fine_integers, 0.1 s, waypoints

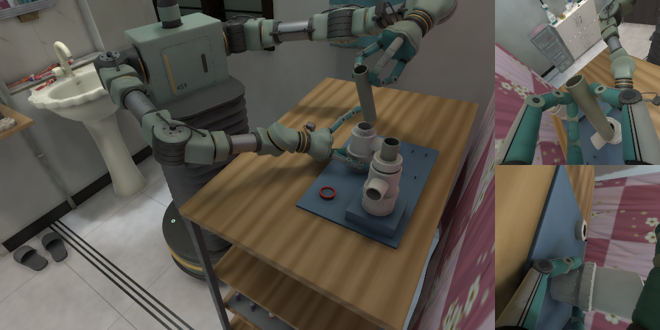R 571 275 843, 42 86 -30, 60 -1 80, 111, tips 0 -3 142, 96 55 128, -67 39 147. L 617 226 1090, 4 -89 -45, -100 -5 3, 22, tips 0 28 146, 6 -13 141, -6 -13 141. Base. Camera 1053 -327 1399, -69 36 -63, 53 84 -10
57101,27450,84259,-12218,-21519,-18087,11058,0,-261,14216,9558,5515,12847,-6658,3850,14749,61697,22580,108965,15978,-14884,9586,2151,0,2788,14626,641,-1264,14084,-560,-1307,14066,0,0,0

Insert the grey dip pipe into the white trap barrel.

57071,27434,84324,-11989,-21592,-18123,9645,0,323,13851,9678,5571,12685,-5085,2944,15146,61702,22423,108591,15869,-14852,9717,697,0,55,13348,-62,526,13185,141,584,13069,-1,4,4
